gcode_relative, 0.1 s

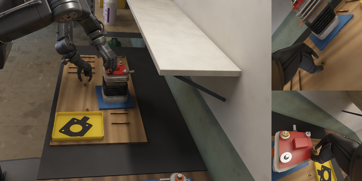R 533 -48 195, -1 0 -100, 68 -73 -1, 10, tips 13 23 104, 13 56 105, 5 36 62, -9 34 56, -18 33 50. L 434 113 47, 0 0 -100, -99 14 0, 17, tips 12 -19 105, 13 -60 106, 5 -37 62, -8 -34 55, -18 -32 50. Base. Camera 370 -1063 751, 24 81 -54, 97 -22 10

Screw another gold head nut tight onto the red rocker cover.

T1 G91 G1 X0.0 Y-1.1 Z6.3 A0.0 B0.0 C0.0 S14.5
T1 M100 (thumb) -0.2 -4.0 0.0
T1 M100 (index) 0.0 4.3 0.0
T2 G91 G1 X-0.1 Y-0.3 Z-3.7 A-0.1 B0.0 C-0.5 S14.8
T2 M100 (thumb) 0.8 -2.0 0.0
T2 M100 (index) 0.2 0.9 0.0
